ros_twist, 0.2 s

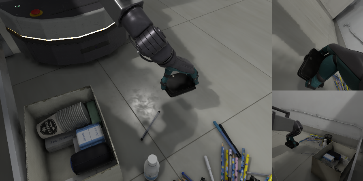R 652 178 90, 14 -3 -99, 18 98 0, 93, tips 16 -11 121, 21 102 120, 4 101 123, -13 101 119, -28 96 102. Camera 992 -187 622, -56 31 -77, 51 86 -2

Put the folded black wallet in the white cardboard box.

twist: {linear: {x: 0.002, y: -0.009, z: 0.017}, angular: {x: 0.00, y: 0.00, z: 0.00}}
gripper: {position: 0.082}
thumb: {thumb_x: 0.000, thumb_y: 0.000, thumb_z: 0.000}
index: {index_x: 0.000, index_y: 0.000, index_z: 0.000}
middle: {middle_x: 0.000, middle_y: 0.000, middle_z: 0.000}
ring: {ring_x: 0.000, ring_y: 0.000, ring_z: 0.000}
little: {little_x: 0.000, little_y: 0.000, little_z: 0.000}
